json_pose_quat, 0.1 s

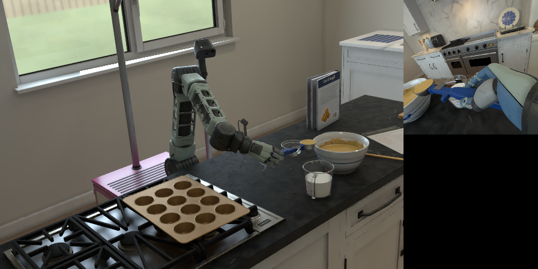R 880 -74 1061, 7 84 -54, 100 -6 3, 19, tips 11 20 105, 17 52 106, 3 52 105, -10 46 101, -23 47 92. Camera 2001 -1278 1780, -74 57 -36, 63 77 -8
{"arm": {"position": [0.880, -0.074, 1.061], "rotation": [0.318, -0.636, -0.606, -0.356], "gripper": 0.019, "thumb": [0.011, 0.020, 0.105], "index": [0.017, 0.052, 0.106], "middle": [0.003, 0.052, 0.105], "ring": [-0.010, 0.046, 0.101], "little": [-0.023, 0.047, 0.092]}}

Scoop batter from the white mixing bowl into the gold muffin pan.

{"arm": {"position": [0.869, -0.126, 1.062], "rotation": [0.305, -0.661, -0.577, -0.370], "gripper": 0.005, "thumb": [0.013, 0.040, 0.099], "index": [0.017, 0.038, 0.100], "middle": [0.004, 0.048, 0.104], "ring": [-0.010, 0.047, 0.101]}}
